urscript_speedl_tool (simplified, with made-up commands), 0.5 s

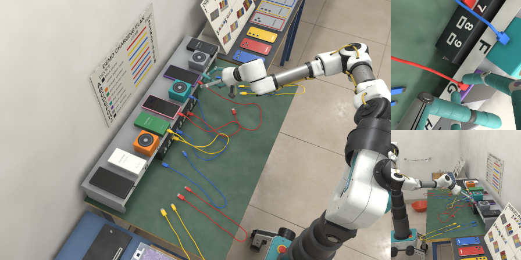R 28 1264 1080, -64 69 34, -65 -72 25, 46, tips 0 53 154, 15 9 199, -15 8 199. Base. Camera 1385, -1 83 55, 100 1 0

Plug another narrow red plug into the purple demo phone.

speedl(in_tool([0.003, -0.001, 0.003, -0.11, -0.04, 0.09]), a=5)
rq_move(188)
set_thumb([0.000, 0.000, 0.000])
set_index([0.000, 0.000, 0.000])
set_middle([0.000, 0.000, 0.000])
set_base([0.000, 0.000, 0.000])
